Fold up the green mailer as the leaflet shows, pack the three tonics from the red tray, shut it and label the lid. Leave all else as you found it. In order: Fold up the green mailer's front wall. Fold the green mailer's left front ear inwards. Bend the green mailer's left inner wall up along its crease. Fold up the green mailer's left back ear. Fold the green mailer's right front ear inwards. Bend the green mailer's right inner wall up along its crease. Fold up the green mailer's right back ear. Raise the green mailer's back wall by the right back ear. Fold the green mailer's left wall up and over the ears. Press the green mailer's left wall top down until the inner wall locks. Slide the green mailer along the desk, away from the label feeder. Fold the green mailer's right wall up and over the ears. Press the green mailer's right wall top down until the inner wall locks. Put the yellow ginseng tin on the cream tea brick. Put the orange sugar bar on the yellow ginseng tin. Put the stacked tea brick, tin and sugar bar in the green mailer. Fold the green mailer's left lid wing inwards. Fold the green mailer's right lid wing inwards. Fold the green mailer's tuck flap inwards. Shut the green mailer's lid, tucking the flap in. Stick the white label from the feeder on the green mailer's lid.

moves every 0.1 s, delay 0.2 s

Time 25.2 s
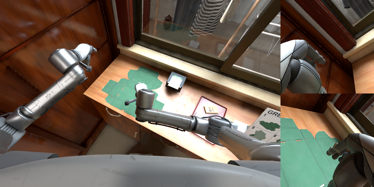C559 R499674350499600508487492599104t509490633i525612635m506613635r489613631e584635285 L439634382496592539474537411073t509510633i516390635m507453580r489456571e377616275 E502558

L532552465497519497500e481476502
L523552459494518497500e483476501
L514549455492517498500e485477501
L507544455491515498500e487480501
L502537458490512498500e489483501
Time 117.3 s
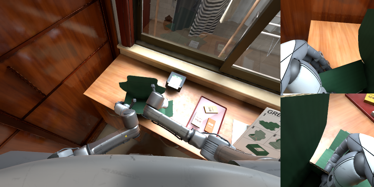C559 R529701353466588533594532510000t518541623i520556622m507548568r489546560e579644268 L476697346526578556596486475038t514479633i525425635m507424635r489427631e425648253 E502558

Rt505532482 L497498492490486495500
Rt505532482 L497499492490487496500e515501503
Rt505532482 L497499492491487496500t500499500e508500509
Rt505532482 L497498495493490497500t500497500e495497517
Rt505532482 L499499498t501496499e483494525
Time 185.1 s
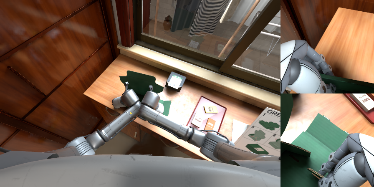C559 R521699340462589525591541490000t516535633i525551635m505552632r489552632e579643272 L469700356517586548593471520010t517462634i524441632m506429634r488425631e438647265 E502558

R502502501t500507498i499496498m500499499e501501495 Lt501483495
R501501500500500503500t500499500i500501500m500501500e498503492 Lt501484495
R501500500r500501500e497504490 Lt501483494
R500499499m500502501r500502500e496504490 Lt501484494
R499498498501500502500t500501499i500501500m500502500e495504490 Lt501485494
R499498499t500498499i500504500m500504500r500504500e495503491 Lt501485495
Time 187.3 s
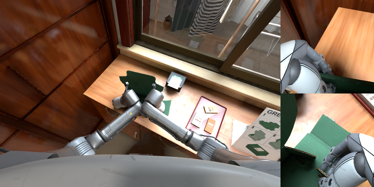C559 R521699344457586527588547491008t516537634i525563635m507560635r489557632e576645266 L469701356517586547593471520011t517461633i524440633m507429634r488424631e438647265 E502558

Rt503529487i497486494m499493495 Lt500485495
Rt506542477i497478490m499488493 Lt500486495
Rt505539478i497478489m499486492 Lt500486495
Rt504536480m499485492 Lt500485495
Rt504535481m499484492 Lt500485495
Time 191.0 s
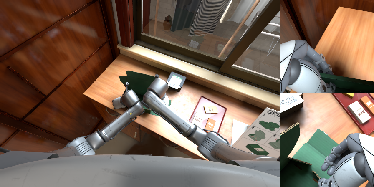C559 R525679344458589519590544493014t516536634i524567635m506565635r489558632e578642273 L469701355517587547593471521009t517460633i524441633m507429634r488424631e438647265 E502558

R497485506506461482500t501505500i500495500m500495500e528477532 Lt500486495
R497486506506460483500t501504500i500495500m500495500e529474532 Lt500486495
R497486505506460483500t501505500i500495500m500495500e528472530 Lt500486495
R497486504506460482500i500495500e526471528 Lt500486495
R497486503506460482500t500506498i500496499m500498499e525469527 Lt500486495i499505498
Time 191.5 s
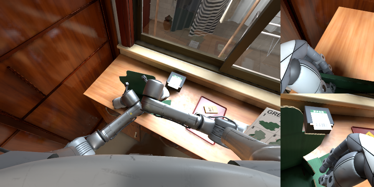C559 R524670347479597508582513556000t517542634i525560636m506558635r489556631e591630289 L469701355517587547593471521009t517460633i524441633m507429634r488424631e438647265 E502558

R496486503507460484500t502521492i498488495m500494497e526468524 Lt500486495
R494489504507459488500t504533483i496481491m499490495e529467519 Lt500486495
R493492505508459492500t503524490i497486494m499493497e532466514 Lt500486495
R490496505508458497500t501513495i498491497m500497499e536465508 Lt500486495
R488499506508457501500t500502499i499495498m501502501e537465503 Lt500486495
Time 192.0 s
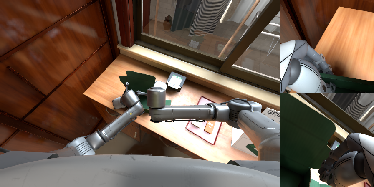C559 R523664349501599514523486596000t518550633i525557636m506552634r489556631e605614300 L469701355517587547593471521009t517460633i524441633m507429634r488424631e438647264 E502558

R488499506508456503500t500498500i499497499m501502501e535465500 Lt500486495
R486500507508456504500i499498499m500502501e528470499 Lt500486495
R481504510508458506500i499498499e517483498 Lt500486495
R473510513508461509500e503504494 Lt500486495i499506498
R463518516509464512500 Lt500486495
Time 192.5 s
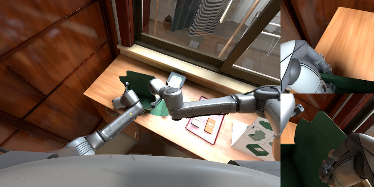C559 R516664353486596525450471582000t518547633i526558636m506552634r489556631e619598302 L469701355517587547593471521009t517460633i524441633m507429634r488424631e438647265 E502558

R457524517509467514500 Lt500486495
R456528518508469514500 Lt500486496
R455528518506474513500 Lt500486496
R451524516503485509500 Lt500486496
R451521513t500500499 Lt500486495
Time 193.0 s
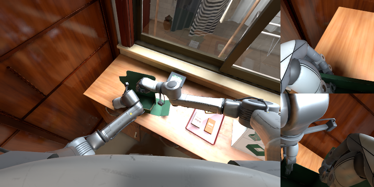C559 R494674362453586521421449534000t518547633i525558636m506553634r489556631e599623294 L469701355517587547593471521009t517460634i524441633m507429634r488424631e438647264 E502558

R461523510 Lt500486495
R475525506 Lt500486495
R489520503 Lt500486495
R497514500 Lt500486495
R501510499 Lt500486495i499507498
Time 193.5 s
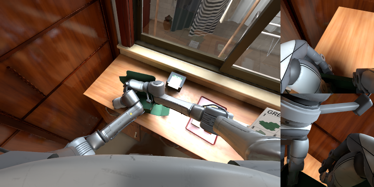C559 R475687367446583517422444526000t518547633i525558636m506552634r489556631e575631294 L469701355517587547593471521009t517460634i524441633m507429634r488424631e438647264 E502558

R501508499 Lt500486495
R502508499r500496500 Lt500486495r501503499
R503510499 Lt500486495i498507497
R503511499i499496499 Lt500486495
R502512499 Lt500486495r500502500
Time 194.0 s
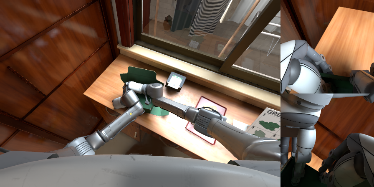C559 R475691367446582518422443526000t518547632i526560636m506552634r489554631e573632293 L469701355517586547593471521009t517460634i525441633m507429634r489425631e438647265 E502558

Ri499492498 Lt500485495m500503500
Lt500485495
Lt500485495
Ri498490497 Lt500485495
Lt501478492i499511496m499504499r500503499
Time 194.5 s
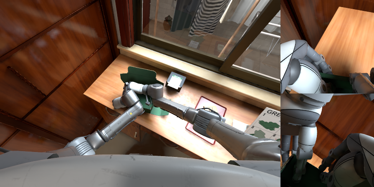C559 R476691368445582518423442526000t518547632i527564637m506552634r489552631e572633293 L469701356517587547593471521009t517461634i524441633m507430634r489425631e438647265 E502558

R500510499 Lt503465482i498518491m499509497r500505499
Lt504461478i497520489m499510496r500506499
R501511499i497489497 Lt504460478i495521489m499512496
Lt504461479
Lt504461479
R501509499 Lt504461479r501507498
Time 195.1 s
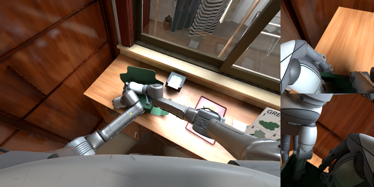C559 R476692368445582518423442526000t518547632i527566638m506553634r489552631e572633293 L469701356517587547594471520007t517459633i525442633m507430634r488425631e438647265 E502558

R501502499 Lt504461479
R501494499 Lt502473488i498515493m500508497r501505499
R502485499 Lt500493498i499503499m500502500r500501500
R503480499 L500502499t500500499i500499500m500499500r499500500
R501485498r500504500 L500501499t500500499i499498500r500498500
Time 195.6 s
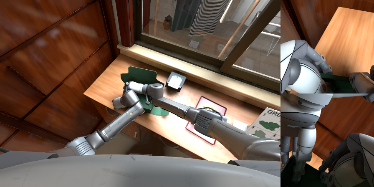C559 R477689367447583518422444527000t518547632i525558636m506553634r489552631e576631294 L469701355517587547594471520007t517460634i525442633m507431634r489426631e438647265 E502558

Rt500501500 L501500499t500500499m500498500
R500499499 L500499499i500499500r500497500
L500499499t500502500i500497500m500496500r500495500
L500498499t500502500i499496500m500496500r500494500
L500498499m500496500r500497500
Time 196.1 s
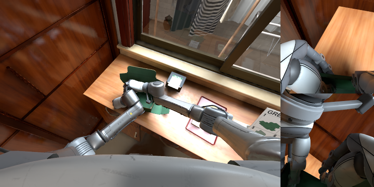C559 R477685366447583518422444527000t518547633i525557636m506553634r489556631e579630294 L469701355517587547593470521014t516463634i525438634m507427634r488422631e438647264 E502558

Lm500499500r500501500
Lr500503500
Lt500502501i501494502m499501501r500501501
Li501495502m499503501r500503501
Lt500501500m499499500r500505500
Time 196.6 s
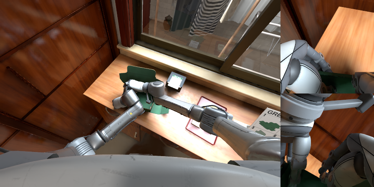C559 R477685366447583518422444527000t518547633i525557636m506553634r489556631e579630294 L469701355517587547593470521023t516467634i524432635m507424635r488421631e438647264 E502558

Lt501494498i500502499m500500499r500508500
Lt501490497i499505498m500500499r500508500
R500499500 Lt501490498m500502500r500502499
Lt501487497i499505499m500503500r500504499
Ri500497499 Lt501484495i500506499m500504499r501505498
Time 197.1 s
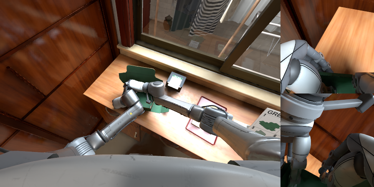C559 R477685367447583518422444527000t518547633i525557636m506553634r489556631e579630294 L469701355517587547593470521020t516465633i524434634m506424635r488425632e438647264 E502558

Lt500493498i500503500m500501500r501503499
Lt499498499i500501500m500501500r501502500
Ri499497499 Lt499501500i500499500r500501500
R499500500501499500500t500499500i499498499m500502500r500501500 L500498499t499501500i500499500m500499500
R498500501501498500500t499494501i499502500m500506501r500504500 L499496499t499500500
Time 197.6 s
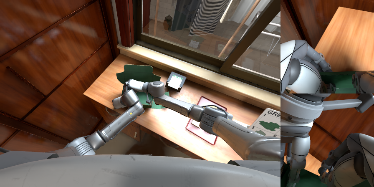C559 R477685367447583518422444527000t518547633i526557636m506553634r489556631e579630294 L469701355517587547593470521017t516463633i524434634m506426635r489426632e438647264 E502558

R496500501500497500500t498490501i500505500m500509501r500507500 L499494499t499499500
R496500501500496500500t498490501i500506500m500508501r500507500 L499494499
R497500501500496500500t499494500 L499496499t500493499i500502500m500502500r500502499
R497499501500496500500t500498500i500502500 Lt501486496i500506499m500504499r500503499
R497500501500496499500 Lt501483495i499508498m500505499
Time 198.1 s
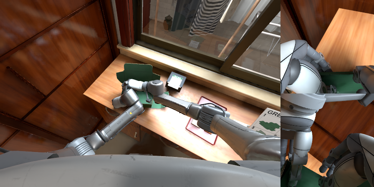C559 R475686368446583515420444522010t516537634i525563636m506562635r489563631e575629297 L469699355517587547593470521020t516465634i524433635m506425635r489426632e438647264 E502558

R497500501500496499500t500501501 Lt501486495
R497500501500496500500 Lt501487495i499507497m500504499r500503499
R496499501500496500500 Lt500488496i499507498m500504499
R497500501500497500500t500501500 L500500499t500488496
R497500501500497500500t500501500 Lt500488496
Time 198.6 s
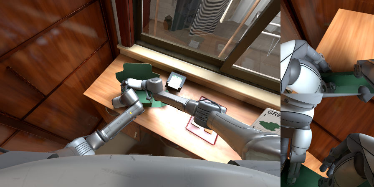C559 R473686368445583511419444516010t516537634i525563636m506563635r489564631e571627300 L469699355517587547593471521010t517459633i524436634m506429634r488428631e438647264 E502558

R498499501 Lt500488496i499507498
R499498500500499500500 L499500499t500487496
Lt500487496
Lt500487496m500503500
Lt499487495i499508497m500504499
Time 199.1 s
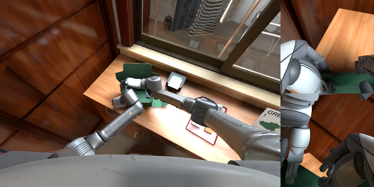C559 R473686369445583509418444514009t516538634i525563636m506563635r489564631e569626302 L468699355517587547593470521010t517459633i524437634m506429634r488428630e438647263 E502558

Lt499487495
Lt499486495
R500500498500498500500 L500500499t501477490i499514495m500507498r500503500
R499500498500496500500 L500501499t501473487i498515494m500508497
R499500498500495500500 L500502499t501474487i498515494r500503500
R499501498500495500500 L500503499t501474488r500504499
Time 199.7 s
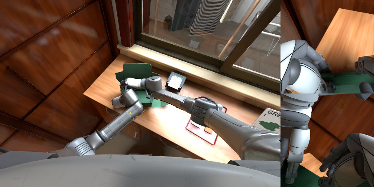C559 R473687369444583508418444512009t516538634i525563636m506563635r489564631e568625302 L468699355517587547593470521007t517458633i525438634m507431634r488429630e438647263 E502558

R499501498500495500500 L500503499t500475488i498515494
R499500498500495500500 L500503499t500474488i498516494m499507498
R499500498500495500500 Lt501470484i498518492m499508497r501504499
R499500498500495499500 Lt502466482i498520491m499509497
R499503499500496499500 Lt502463479i497521490m500510496r500505499
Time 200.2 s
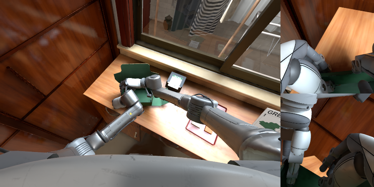C559 R472688368444583503418444505009t516538634i525563636m506563635r489564631e563623305 L468701355517586547593471521006t517457633i524439634m507432634r488431630e438647263 E502558

R501507499 Lt502464479r500505499
R501508499 Lt502462479m499511496
R501506499 Lt502463479i495522490
R501505499 Lt502463479r500506499
R502506499 Lt502464479i495523489
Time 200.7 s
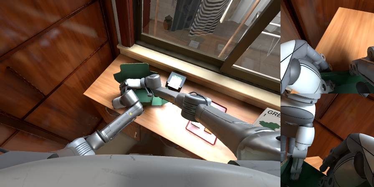C559 R472690368444583501417444501009t516538634i525563636m506563635r489564631e557622306 L468701355517587547593471521004t518456633i525439634m506432634r489431631e438647263 E502558

R502508499 Lt502464479m500511495
R502509499500500499500m501497500 Lt502464479r500506498
R502510498i499497499 L502501500t502464479r500507498
R502511498i499495498m500493499 Lt502464479
R502511498i499494498m500492499 Lt501464480
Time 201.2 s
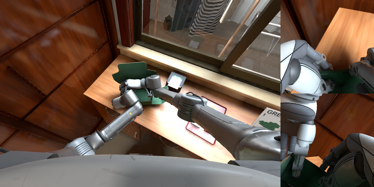C559 R472691369442582501418442501014t516538634i526567637m507568636r489564631e553622306 L468701355517586547593471521004t518456632i527439634m507432634r489432631e438647265 E502558

Ri499492498m499490499 Lt501465480i494524488
Ri498491498m499489499 Lt501464480
Ri498490497m499488498 L502501500500500499500t501464480
Ri498489497m499487498 Lt501465481i497523489r501506498
Ri498488496m499485497 L502502499t499472486i498519491m500508497r501505499
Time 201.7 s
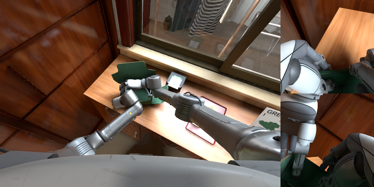C559 R472691370442581501419442501015t516538635i525568637m507569637r489564631e551622307 L468701356517586548593471521004t518456632i523438635m506433634r488433631e438647265 E502558

Rm499485497 L502504499t497479491i499515494m500505498r501504499
Ri499488496m500484496 L502505500t496485494i498512495m500504499r501503499
Ri499488496m500485496 L501506499t495488495i500510496m500502499
Ri499489496m500485496 L501507500t495490496i498508497r500502500
L500508500t495490497i499506498m500501500r500501500
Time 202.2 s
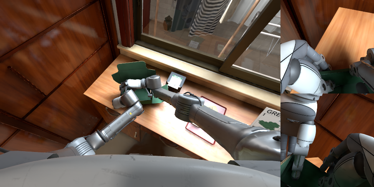C559 R472691370442581501419442500010t516538635i525563636m507565636r489564631e551622307 L468701356517586548593470521005t517457633i525439634m507433634r489433631e438647265 E502558

Rm499489497 L500508500t495490497m500499501e498500502
Ri499494498m499491498 L500509500t495490497i499504499m500498501
Ri499496499m499493499 Lt496491497i499503499
Lt496491497m499500500
Ri499497499m499494500 Lt496491497
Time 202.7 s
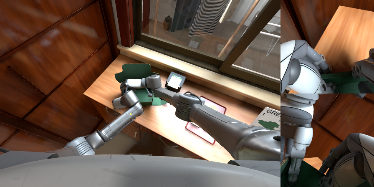C559 R472691370442581501419442500005t516538635i525559634m507559634r489564631e551622308 L468703356517586548593470521008t517460634i525440634m507432635r489433631e437647266 E502558

Ri499498499m499495500 Lt496491497
R500514498i499499500m499496500 Lt496491497i500503499
Lt496491497r499500500
Ri500499500m500496501 Lt496492497
Rm500496501 L500502500t496492497i499503499
Ri500498500 L501499500t496492497r500499500
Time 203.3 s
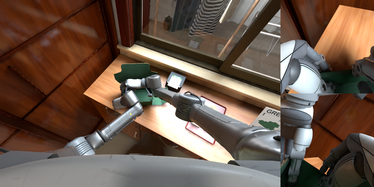C559 R472691370442581501419442500008t516538635i524562635m506562634r489564631e551622308 L468703356517586548593470521007t517459634i525439634m506432635r489433631e437647266 E502558

Ri500498499 L501496500500500500500t496493498
Ri500497499 L502494500t496494498r500501500
L503492500t496495498i499506498r500501500
Ri500494498m499491499 L503491500t496496499m501502499r500501500
Rm499489498 L502493500t496496499r500501500
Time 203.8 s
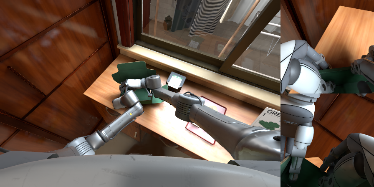C559 R472691370442581501419442500012t516538634i525566636m507566636r489564631e551622307 L469702356517586548593470521007t517457633i525436635m506431635r489433631e438647265 E502558

Ri499492498 Lt496497499
Ri500499500m499486497 Lt496497499i499509497
Ri500503501m499485496 Lt496496499
Rm499484495 Lt496496499
R502505498m500483495 Lt496490496i498513495m499504498r500502499
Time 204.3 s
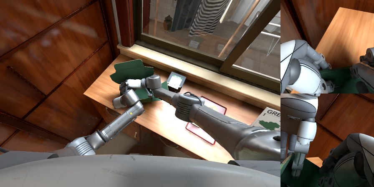C559 R472691369442581501419442500010t516538634i525559635m506569638r489564631e551622307 L469700355517586548593470521008t517457633i525435635m507431635r488433631e438647265 E502558

R503497498m500482494 Lt497485494i497517494m499506498r500503499
R507489499m500483494 Lt497485494
R510482498m499490496 L500497499t497482493i498513495
R521472499500502500500m500507502 Lt497480492i498512495
R536468500500503500500t500501500i500499500m500510503r500499500 Lt497480492m500502499
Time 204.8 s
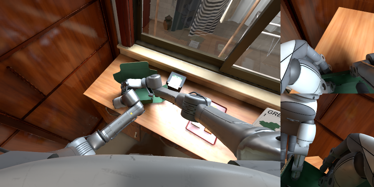C559 R474688368444583501417444501003t516538635i525562635m506551632r489564631e563622306 L469699355517586548593470521006t517459634i525439635m506434634r488435631e438647263 E502558

R547470498499510497500t500498500i500503500m500513503r500502500 L501499498501501500500t497480492
R549473492497520493500t499494500i500507500m500512502r500506500 L501500499501502500500t497480492
R549476485495530490500t499491500i500510500m500512501r500510500 L500500500500503500500t497480492
R546477480494535489500t498490500i500510500m500510500r500510500 L499499499500503500500t497480492
R540478480494537489500 L499499499500503500500t497480492
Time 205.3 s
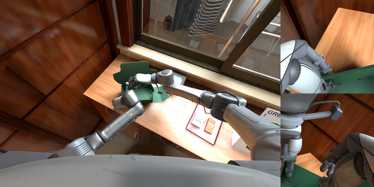C559 R494674367452587510415451521016t516535635i525567635m506566635r488567631e601614301 L469699354518586548594470519006t517459634i524439635m506434634r488435631e437647263 E502558

R537480482494538490500e528416536 L498500499500503499500t497480492
R533488488494540491500e507442528 Lt496480492
R525499493494541493500m500501500e492480516 L498500500501502499500t496480492
R517504496494541496500e482507510 L500499499501503500500t496480492
R514505496495542497500e477520507 L499499499500503500500t496480492
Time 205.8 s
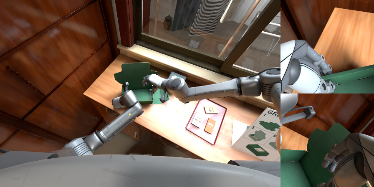C559 R516666360480595523444470577032t515526635i525575635m506574635r489575631e615585312 L469700354520586547594470515006t517459634i524439635m506434634r488435631e436647263 E502558

R513506498494542498500e474526504 L499500499500502500500t496480492
R512507500493541500500e473529501 Lt496480492m500501500
R511509504492540504500e477529498 L499502499t496480492
R510511507491539510500e483528494 Lt496480492
R510512509490538515500e488526490 L500501499t496480492
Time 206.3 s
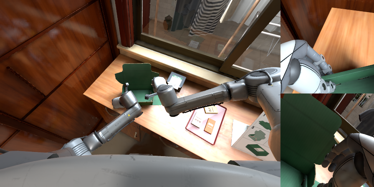C559 R525669360497598519511481598033t515526635i525575635m506575635r489575631e606597313 L469700355521586546595471511006t517459634i524439635m506434634r488435631e434647263 E502558

R511513510490538516500e490523489 L500501499t495480492
R512513509490538517500e490522489 Lt495480492
R511513509491538517500e491521489 L500501499t495480492
R511513509491538517500e491520490 Lt495480492
R511512509491537516500e491518490 Lt495480492
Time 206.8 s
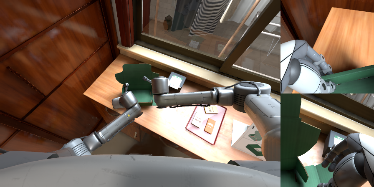C559 R531675365479597509573510568033t515526635i525575635m506575635r488575631e602609307 L469700355521586546595471511006t517459634i524439635m506434634r488435631e434647263 E502558

R509509506493528512500e493512493 Lt495480492
R504504502e496505497 Lt495480492
R500500500499503501500 Lt495480492
Lt495480492
Lt495480492
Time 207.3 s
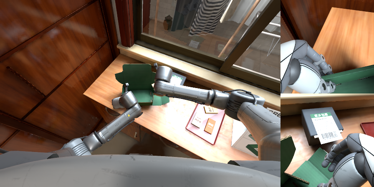C559 R534680368463592511591533527033t515526635i525575635m506575635r488575631e599614303 L469700355521586546595471511006t517459634i524439634m506434634r488435631e434647263 E502558

Lt494480492
R496507507500496499500 Lt494480492
R489518519499490499500 Lt494480492
R485525522499489499500 Lt494480492
R486526516500493500500 Lt494480492
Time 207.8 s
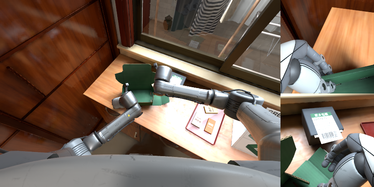C559 R533682370464593509590532530033t515526635i525575635m506575635r488575631e596614306 L469700355521586546595471511006t517459634i524439634m506434634r488435631e434647263 E502558

R488526507501497500500 Lt494480491
R489525502501499500500e480507501 Lt494480491
R492519500 Lt494480491
R496509499 Lt494480492
Lt494480492
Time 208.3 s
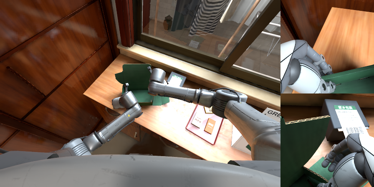C559 R526696376464593504587532538033t515526635i525575635m506575635r488575631e586617307 L469700355521586546595471511006t517459633i524439634m506434634r488435631e434647263 E502558

Rt500502500 Lt493480492
Rt501505500i500497500m500496500r500497500 Lt493480492
Rt501506500i500496500m500495500r500496500 Lt493480492
Rt501506500i500496500r500496500 Lt493480492
Rt501505500i500495500m500495500r500496500 Lt493480492
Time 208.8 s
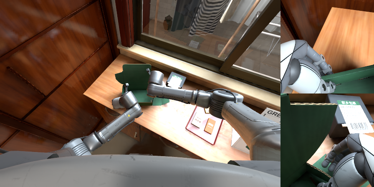C559 R526697376463593505587532538028t515529635i525574635m506573635r489574631e585617307 L469701355521586546595471511006t517459633i524440634m506434634r488435631e434647263 E502558

Rt501505500i500496500m500495500r500496500 Lt493480492
Rt501505500i500495500m500495500r500496500 Lt493480492
Rt501505500i500495500m500495500r500496500 Lt493480492
Rt501505500i500495500m500495500r500496500 Lt493480492
Rt501505500i500495500m500495500r500496500 Lt492480492
